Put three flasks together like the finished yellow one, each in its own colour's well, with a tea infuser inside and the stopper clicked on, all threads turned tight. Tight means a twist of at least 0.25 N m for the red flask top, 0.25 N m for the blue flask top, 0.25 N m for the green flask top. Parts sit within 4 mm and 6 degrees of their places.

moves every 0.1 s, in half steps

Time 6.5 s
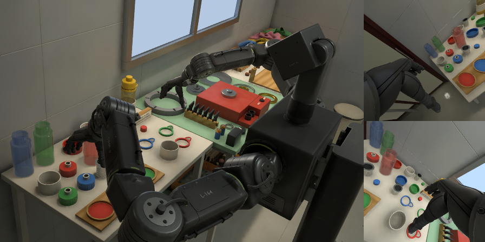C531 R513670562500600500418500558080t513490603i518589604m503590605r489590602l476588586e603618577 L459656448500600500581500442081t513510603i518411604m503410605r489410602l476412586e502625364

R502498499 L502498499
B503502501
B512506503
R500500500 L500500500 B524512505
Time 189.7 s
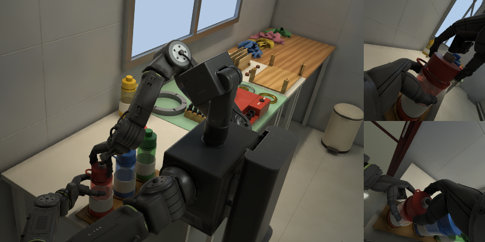C531 R463689476499600500432500573055t511505605i520572605m505573605r492536547l482535543e507611523 L461705475585530543545500411061t512497605i519423606m506424606r491464547l482465543e454672368

R504500498502554499500t502508500i500496500m500496500
R502500499500528500500t500499500i500501500m500501500
R502500499500508500500t500499500i500501500
R504500500499498498500t501499500i500502500m500501500
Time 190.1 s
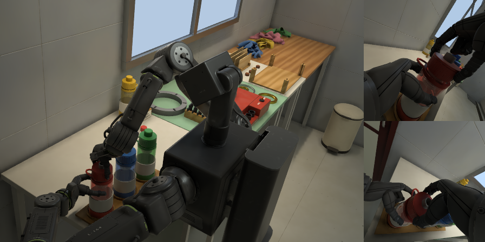C531 R462689476499600500446499584059t510503604i520574605m504575605r492536547l482535543e508609515 L461705475585530543545500411061t512497605i519423606m506424606r491464547l482465543e454672368

R504500500499476498500t501498500i500502500m500502500e498506521
R504498500499450498500t501495500i500505500m500505500r500499501l500500501e498512549
R503498501500416500500t501496500i500504500m501505500r500498503l500498502e494526590
R504498500500390500500t501498500m501503500r500499505l500499504e493546623
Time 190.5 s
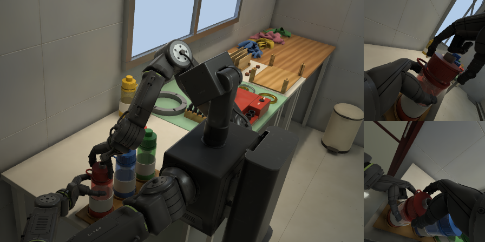C531 R462689476500600500421500561068t511499604i520579605m505580605r492534549l482533544e508610522 L461705475585531543545500411061t512497605i519423606m506424606r491464547l482465543e454672368

R503498503500374500500t501500500l500499503
R503500503500370500500m500499500r500500502
R503500501498368501500r500500502l500500502
R504500500498366501500l500500502
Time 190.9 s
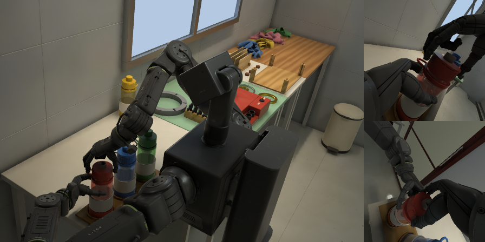C531 R463689476501600501401501486067t512499604i520579605m505579605r492534553l482533548e510619545 L461705475585531543545500411061t513497605i519423606m506424606r491464547l482465543e454672368

R503498501498366501500r500500502l500500502 Li499515500m499514498
R502498504498366501500r500500502
R501498502498368501500l501500501
R501498502498370501500
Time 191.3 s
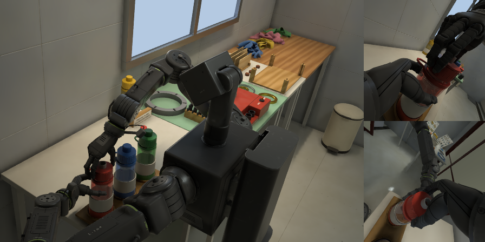C531 R463689476500600502441502419067t512499604i520579605m505579605r492534555l482533549e512633559 L461705475585531543545500411061t513497605i519423606m506424606r491464547l482465543e454672368

R500498500496388502500l501500501
R502498499496412500500t501503500i500497500m500497500l500500501
R502500499497448499500t501509500i500492500m500492500
R503498501500478500500t500512500i500488500m500488500
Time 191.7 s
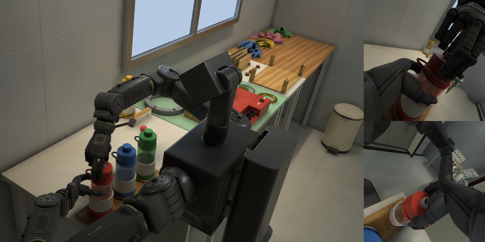C531 R463689476500600500486500401058t513503604i520574605m505574605r492534555l482533550e507648560 L461705475585531543545500411061t513497605i519423606m506424606r491464547l482465543e454672368

R503498501t500507501i500498501m500498500l500500499
R503498501500508500500t500518499i499496500m500496499r500500498l500500498e505486502
R503500501500534500500t501529497i499490500m500491498
R502500499500564500500t501530496i499487499m500488498r500500498l501500498
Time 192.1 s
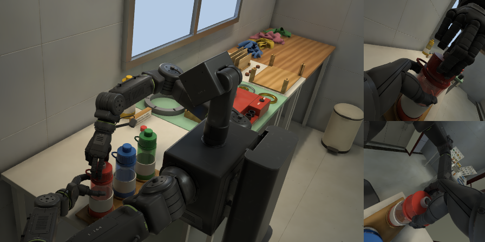C531 R463689476501600501476501403055t513505605i520573606m505573605r492534553l482533548e507646560 L461705475585530543545500411061t512498605i519423606m506424606r491464547l482465543e454672367

R504500498501598502500t502532494i499484498m500485497r500500498l501501498
R504500498499620503500r500500498
R504500498498632501500r500500498l500500498
R504498498496632502500r500500498l500500498
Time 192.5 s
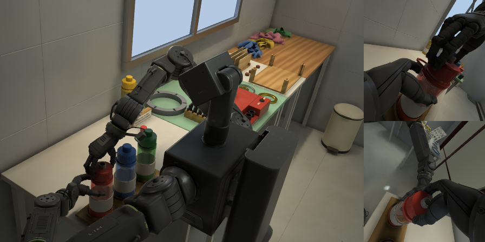C531 R463689476501600501418501442054t511505604i520572605m506572605r492534551l482534546e513629557 L461705475585531543545500411061t512497605i519423606m506424606r491464547l482465543e454672368

R502498499498622501500e492424423
R502498499499606503500t505532494r500500498l500500498
R502498499499584503500
R502498499501566502500
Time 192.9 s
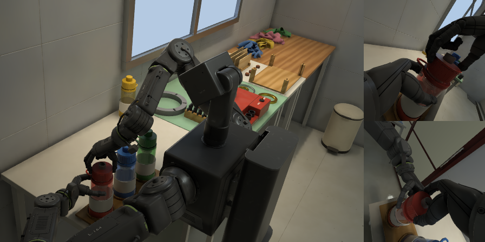C531 R463689476500600500400500499054t509505604i521572605m506573605r492534549l482534544e511618544 L461705475585530543545500411061t512497605i519423606m506424606r491464547l482465543e454672368

R502498499501550502500t508532494i498486499r500501499l500501499
R503498501500538500500
R503498501500524500500t512532494m498485497r500501499
Rt514532495m498484497
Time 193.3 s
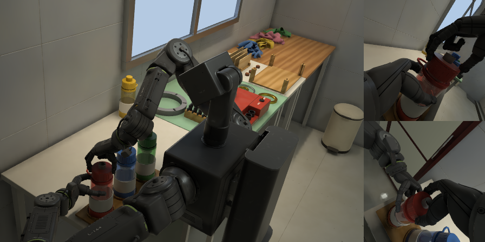C531 R463689476500600500402500519054t506506604i521572605m507573605r492535548l482535543e509616539 L461705475586530542544500410061t512497605i520423606m506423606r491464547l482465543e453672368

hold
Rt516532494r499501499
hold
Rt513525497i497489499m498488498 Lt502477498i499511500m499511498
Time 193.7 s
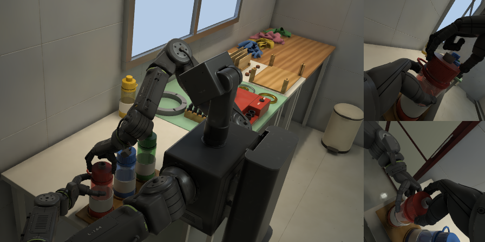C531 R463689476500600500402500519054t508506604i521572605m507573605r491536547l482535543e509616538 L461705475586531542544500410061t511497605i520423606m506423606r491464547l482465543e453672368

R503498501500502500500t504508500i499496500m499496500r501500500 Lt501492500i500504500m500504500
R503498501500500500500t499500500i500501500m500501500e502494495 L500500500t500501500i500499500m500499500
Rt499499500i500501500m500501500 Lt500501500i500499500m500499500
R503496501t500499500i500502500m500502500r500499500 Lt500501500i500498500m500498500
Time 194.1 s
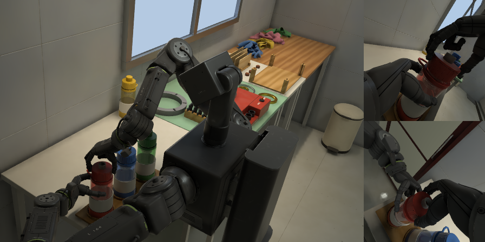C531 R463689476500600500402500519059t507503604i522573605m507575605r492535547l482535543e510615538 L461705475585530542545500411066t512500604i520422606m506422606r491464547l482465543e454672368

R503482501t500498500i500502500m500502500 Lt500501500i500498500m500498500
R504462505t501494500i500505500m500505500r500499501l500500501 L500498500t500506500i500494500m500494500r500501501l500500501
R505434517t503494500i499507500m499506500r500499503l501498502 L486498493t501508500i500493500m500493500r500502503
R509418535500498500500t504497500i499504500m499504500l500499504 L470498483m499494499r500501505l501502504
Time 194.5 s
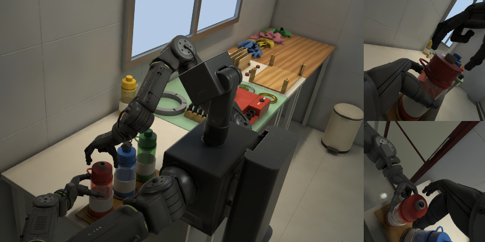C531 R463681478500600500402500519070t508498604i521580605m506581605r492534549l482534545e512613540 L459705475585531543545500411080t512507604i520414605m506415606r491466549l481465544e454672368

R514420562500496500500t504500500m499501500r499500506l500499503e564480559 L451498474l501503504
R519438583500494500500t503504501i499498500m499497500r499500506l500500505e582476566 L441498470r500500502l501501504
R523464606500492500500t502509501i499492500m500491500e590490578 L441498471r500500502l500500503
R527488619500492500500t501513500i499489500m500488500e588512590 L452498475499500503500
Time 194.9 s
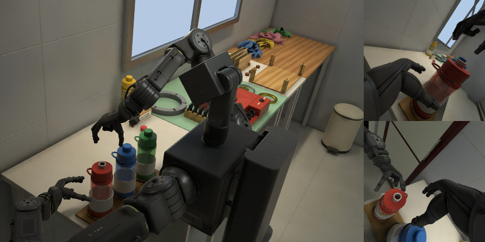C531 R466672493500600500401500515059t512503605i520575606m505575605r491534556l482533550e525609551 L449705469585530543545500411081t512508604i520415606m505413605r491466553l482467548e454671367

R527510626502490499500i500489500m500488500 L469494485496500511500r500500502
R528526628502490499500t500508500i500496500m500495500 L483486492491502519500r500500502l500500501
R527536626502490499500t500504500i500495500m500495500 L494478496486504528500
R527542624500492500500t500501500i500499500m500499500e586568580 L495472498482506534500
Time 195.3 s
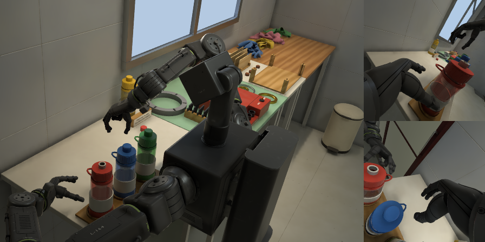C531 R470676515500600500400500509041t512513605i520566606m505566605r491534556l482533550e540618569 L445703468581543540544500410081t512508604i520415606m505413605r491466555l482467550e455669366

R526548622500492500500t501507499i500495499m500495499r500500498l500500499e587570568 L495470498482508539500
R525552620502492499500t500501500i500499500m500499500r500500499l500499500e585572559 L495470498483508540500
R526556618502492499500t501507499i500495499m500496499r500500499l500500499e584574550 L495470498483508540500
R526558618503492501500t500498500i500501500m500501500r500500501l501500500e583574540 L495470498483508540500
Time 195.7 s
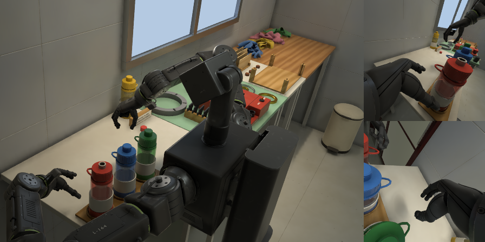C531 R474685536500600500400500504032t513518604i520562605m505563605r491534555l482533549e555631580 L444698467570565530539500408081t512508604i520415606m505413605r491466555l482467550e455666366

R525560616501492502500i500501500e581570530 L495470498483508540500
R525562616500492500500 L495472498484508542500t500496501i500500499m500503500
R525562616502492499500 L495472498484506542500t500494501i500502500m500505500
R525562616502492499500 L495472498484506542500t500494500i500501499m500505500
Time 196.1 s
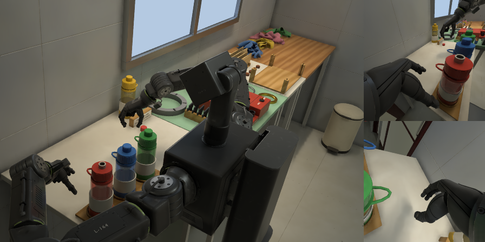C531 R478696556500600499400500498037t513515604i520564605m505564605r491534556l482533550e569643584 L442694466552583520536500407073t513503605i520419607m505417605r491466555l482467550e454664366

R525562616503492501500 L495472498486506541500i500499499m500505500
R524560614503492501500 L495472498486508541500t500497499i500497498m500505500
R523560615502492499500 L495472498486508541500t500496500i500497498m500505500
R523560615502492499500e520526500 L496474495486508541500t500494500i501492498m500505500
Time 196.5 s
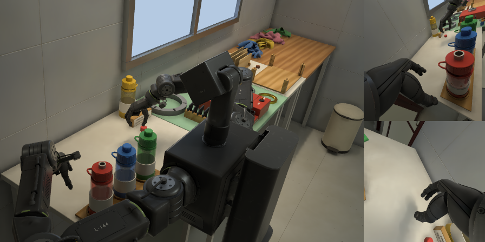C531 R481707577500600499400500493037t513514604i520564605m505564605r491534556l482533550e578652585 L440690466530595510531500405065t513499604i519420607m505423605r491466555l482467550e453662368

R523562617502492499500e509518500 L496474495486508543500t500494500m500505500
R525560616503492501500 L496476495488508542500t500495500m500505500
R524560614503492501500 L498478496488506538500t500495500i500498499m500505500
R524556608503492501500 L498482496491504530500t500495500m500505500
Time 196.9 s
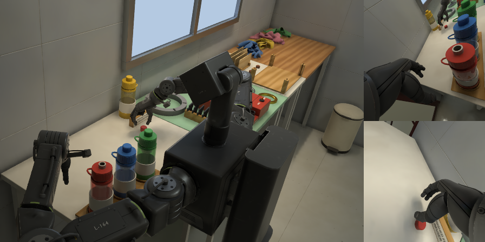C531 R485718597500600499401500488037t513514604i520564605m505564605r491534556l482533550e578656585 L438686465506600502527500404058t513492604i520414605m505429605r491466555l482467550e451660369

R517546589 L499488498495502518500t500496500m500505500
R512534562502496499500 L499494498497502508500t500496500m500505500
R508518534 Lt500496500m500505500
Lm500505500
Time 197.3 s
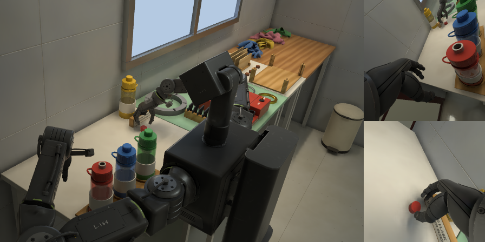C531 R487724608500600500401500486037t513514604i520564605m505564605r491534556l482533550e575659586 L438685465500600500526500404051t513487604i520413605m505435605r491466555l482467550e451659370

Lt500497500m500505500
R501498497501500502500 Lt500497500m500505500
Lm500505500
Lt500497500m500505500
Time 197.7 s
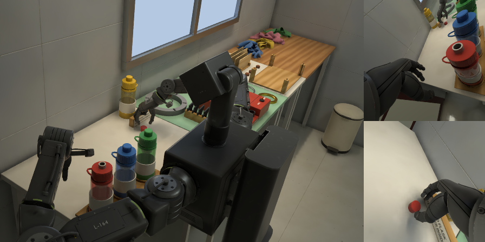C531 R487724608500600500401500486037t513514604i520564605m505564605r491534556l482533550e576659586 L438685465500600500526500404044t513484604i520413605m505441605r491466555l482467550e451659370

Lm500505500
Lt500497500m500505500
R501498497 Lt500497500m500505500
L503500497m500505500
